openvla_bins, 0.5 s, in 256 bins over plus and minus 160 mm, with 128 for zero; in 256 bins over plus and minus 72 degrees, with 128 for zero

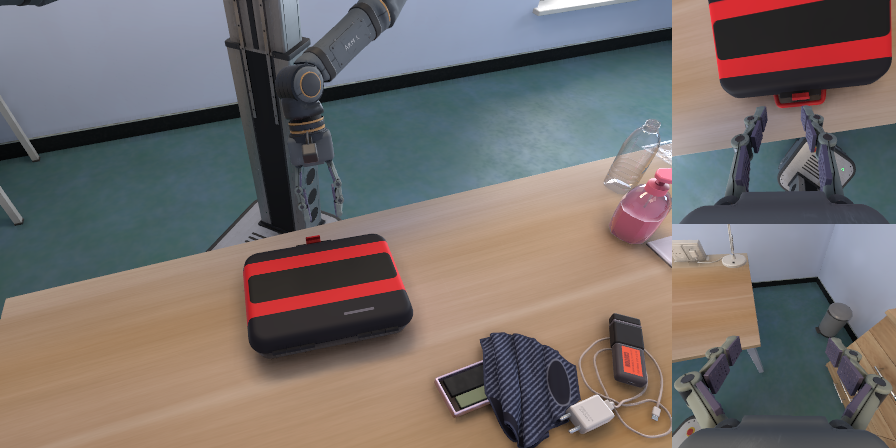R -730 -190 735, 4 97 -25, -100 3 -5, 106. L -26 -29 854, 16 91 38, -98 17 -1, 46. Camera 692, -2 -70 -71

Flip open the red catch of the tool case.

128 128 128 128 128 128 255 118 125 128 124 123 128 112
